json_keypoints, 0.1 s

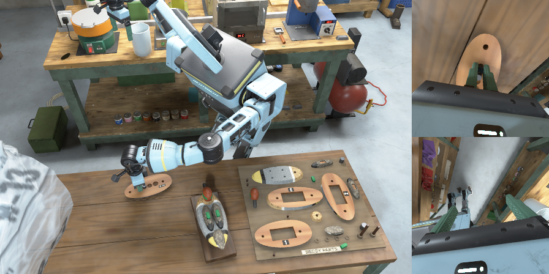R 308 -392 444, 0 0 -100, 0 -100 0, 110. L 633 69 30, 1 0 -100, -37 -93 0, 13. Base. Camera 965 854 1221, -46 -49 -74, -72 69 -1
{"right": {"points": [307.9, -392.2, 564.3, 307.6, -327.1, 444.3, 307.8, -457.1, 444.2]}, "left": {"points": [631.7, 68.9, 150.0, 626.5, 53.4, 30.0, 638.6, 83.7, 30.0]}, "base": [0.0, 0.0, 0.000]}

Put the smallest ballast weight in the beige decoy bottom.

{"right": {"points": [308.0, -392.2, 564.4, 307.7, -327.1, 444.5, 307.9, -457.1, 444.4]}, "left": {"points": [632.1, 68.4, 149.0, 627.6, 55.1, 29.0, 638.0, 81.0, 29.0]}}
